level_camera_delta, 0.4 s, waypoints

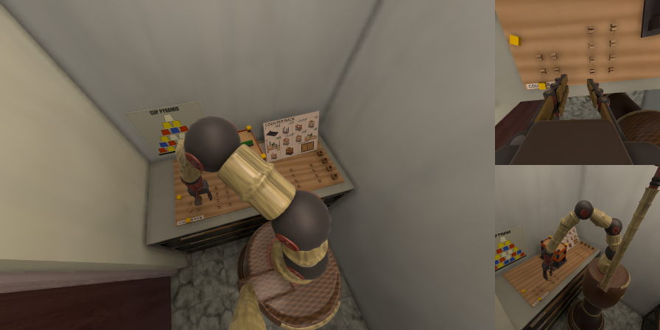R -234 893 333, 1 100 0, 98 -1 21, 42. Base. Camera 1053, 0 85 53, 100 0 0

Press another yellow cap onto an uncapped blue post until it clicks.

R391590425499505501500 B500500500
